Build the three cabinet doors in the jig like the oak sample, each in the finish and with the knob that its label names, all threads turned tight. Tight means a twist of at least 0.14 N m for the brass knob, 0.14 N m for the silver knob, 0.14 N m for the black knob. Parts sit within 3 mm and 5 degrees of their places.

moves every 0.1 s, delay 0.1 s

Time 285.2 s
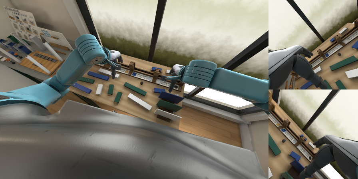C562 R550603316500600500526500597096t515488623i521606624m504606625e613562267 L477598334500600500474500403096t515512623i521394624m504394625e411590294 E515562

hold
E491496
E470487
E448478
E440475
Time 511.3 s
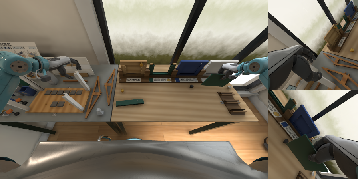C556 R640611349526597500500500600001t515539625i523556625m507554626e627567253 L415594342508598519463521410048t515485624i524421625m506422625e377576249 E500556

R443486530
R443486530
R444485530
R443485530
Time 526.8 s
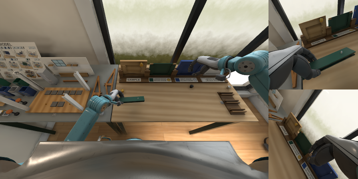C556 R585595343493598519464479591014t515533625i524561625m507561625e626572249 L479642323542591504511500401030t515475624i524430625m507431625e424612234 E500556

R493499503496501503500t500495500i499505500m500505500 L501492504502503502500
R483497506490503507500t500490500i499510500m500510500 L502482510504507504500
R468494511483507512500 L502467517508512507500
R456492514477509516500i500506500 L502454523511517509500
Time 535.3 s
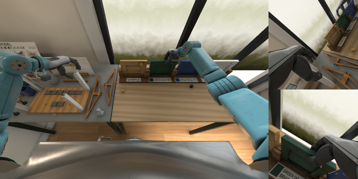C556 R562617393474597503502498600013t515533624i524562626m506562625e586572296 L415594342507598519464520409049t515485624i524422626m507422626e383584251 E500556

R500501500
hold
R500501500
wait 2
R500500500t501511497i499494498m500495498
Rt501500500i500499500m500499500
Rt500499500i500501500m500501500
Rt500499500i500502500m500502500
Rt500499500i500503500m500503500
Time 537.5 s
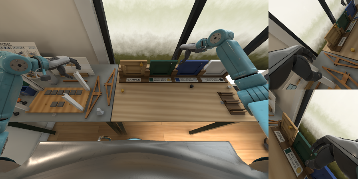C556 R575597371485599498457495590038t515521625i524573626m506573625e607569284 L415594342507598519464520409049t515485624i524422626m507422626e383584251 E500556

R542498463503469493500
R543500465503470494500
R541500468502473494500
R531501476501479495500
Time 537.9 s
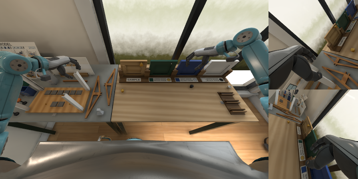C556 R592596356496600499423497564038t515521625i524574626m506573625e617565275 L415594342507598519464520409049t515485624i524422626m507422626e383584251 E500556

R521500484501486497500
R510500492500493499500
hold
hold
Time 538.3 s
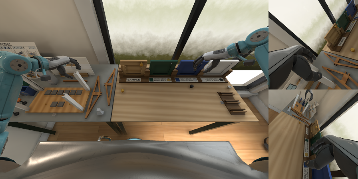C556 R600596350500600500413500549038t515521625i524574626m506573625e620563272 L415594342507598519464520409049t515485624i524422626m507422626e383584251 E500556

hold
B500498500
B501491500
B502481500
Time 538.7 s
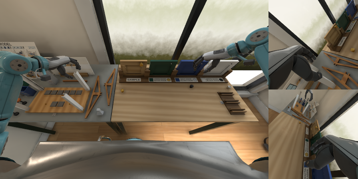C556 R600596350500600500413500550038t515521625i524574626m506573625e620563272 L415594342507598519464520409049t515485624i524422626m507422626e383584251 E500556

R503502500500500500500 B503471500
R503502500 L503499500500500500500 B504463499
B504455499
B505448499
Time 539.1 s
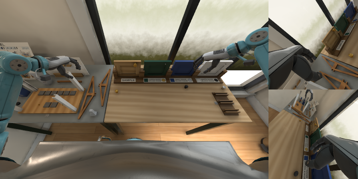C556 R600596350500600500413500550038t515521625i524574626m506573625e618563272 L415594342507598519464521409049t515485624i524422626m507422626e380584250 E500556

L501500500 B505443500
B506439500
B506435499
B507433499
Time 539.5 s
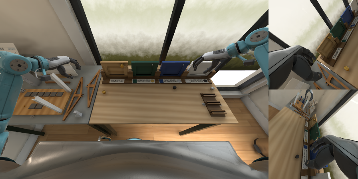C556 R600596350500600500413500550038t515521625i524574626m506573625e617563272 L415594342507598519464521409049t515485624i524422626m507422626e379584250 E500556

B507433499
B506435499
B506437499
B506441500
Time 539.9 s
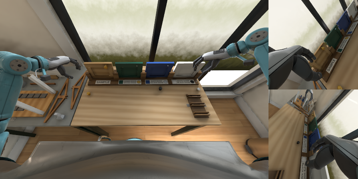C556 R600597350500600500413500550038t515521625i524574626m506573625e616563272 L415594342507598519464520409049t515485624i524422626m507422626e379584250 E500556

B505446500
B504453499
B504460499
B503469500
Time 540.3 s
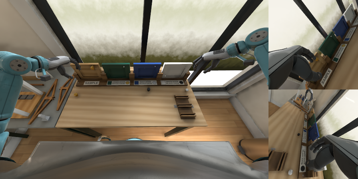C556 R600597350500600500413500550038t515521625i524574626m506573625e617563272 L415594342507598519464520409049t515485624i524422626m507422626e380584250 E500556

B502478500
B501487500
hold
hold
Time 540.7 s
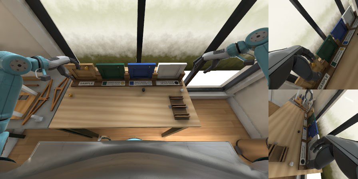C556 R600597350500600500413500550038t515521625i524574626m506573625e620563272 L415594342507598519464520409049t515485624i524422626m507422626e382584251 E500556

hold
hold
hold
R500509500
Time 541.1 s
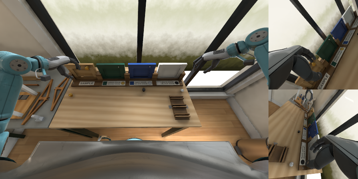C556 R600597350500600500413500550038t515521625i524574626m506573625e620563272 L415594342507598519464521409049t515485624i524422626m507422626e383584251 E500556

R499519500
R498535501
R497547501
R497556501
